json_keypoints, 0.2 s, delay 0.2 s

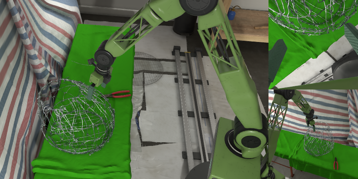R 784 51 385, 19 3 -98, -22 -97 -7, 104. Camera 373 982 1408, 17 -69 -70, -95 -31 8
{"arm": {"points": [761.0, 47.6, 503.0, 797.9, 111.1, 389.6, 770.2, -9.5, 380.9]}}

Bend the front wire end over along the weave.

{"arm": {"points": [782.5, 50.8, 492.8, 817.3, 93.9, 378.6, 798.7, 13.8, 372.5]}}
